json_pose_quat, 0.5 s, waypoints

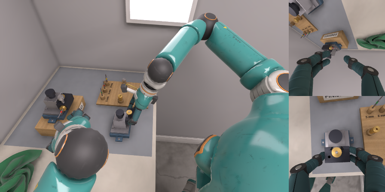R 446 -30 95, 30 20 -93, 48 -87 -3, 53, tips 0 -35 145, 12 36 146, -12 36 146. L 517 172 202, 73 -19 -65, 3 97 -25, 34, tips 0 26 146, 12 -25 147, -12 -25 147. Base. Camera 224 253 587, 35 -59 -73, -83 -56 4
{"right": {"position": [0.446, -0.030, 0.095], "rotation": [0.061, -0.952, -0.243, -0.173], "gripper": 0.053, "thumb": [0.000, -0.035, 0.145], "index": [0.012, 0.036, 0.146], "middle": [-0.012, 0.036, 0.146]}, "left": {"position": [0.517, 0.172, 0.202], "rotation": [0.398, -0.034, 0.909, -0.121], "gripper": 0.034, "thumb": [0.000, 0.026, 0.146], "index": [0.012, -0.025, 0.147], "middle": [-0.012, -0.025, 0.147]}, "base": [0.000, 0.000, 0.000]}

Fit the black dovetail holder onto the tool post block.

{"right": {"position": [0.446, -0.030, 0.074], "gripper": 0.039, "thumb": [0.000, -0.001, 0.133], "index": [0.012, 0.008, 0.139], "middle": [-0.012, 0.009, 0.139]}, "left": {"thumb": [0.000, 0.027, 0.145]}}
